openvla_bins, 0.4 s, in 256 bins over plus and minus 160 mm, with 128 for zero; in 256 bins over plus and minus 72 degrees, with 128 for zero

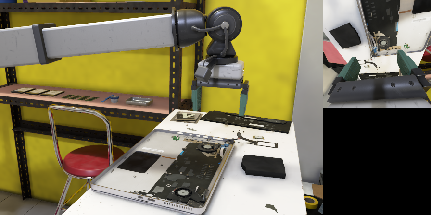R 132 -3 732, 1 95 30, -94 -9 33, 94. Camera 324, 1 -96 -28

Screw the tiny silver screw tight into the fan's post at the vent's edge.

128 126 129 127 128 128 254
